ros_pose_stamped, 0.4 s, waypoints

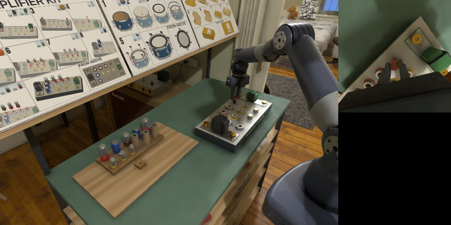R 630 -238 88, -1 0 -100, -20 -98 0, 23. Base. Camera -27 611 647, 71 -46 -54, -56 -83 -2
pose: {position: {x: 0.6303, y: -0.2376, z: 0.0880}, orientation: {x: 0.995, y: -0.100, z: -0.003, w: 0.001}}
gripper: {position: 0.0227}
base: {forward: 0.0000, left: 0.0000, turn_left: 0.000}

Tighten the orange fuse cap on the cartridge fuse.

pose: {position: {x: 0.6310, y: -0.2367, z: 0.0882}, orientation: {x: 0.988, y: 0.157, z: -0.004, w: -0.002}}
gripper: {position: 0.0377}
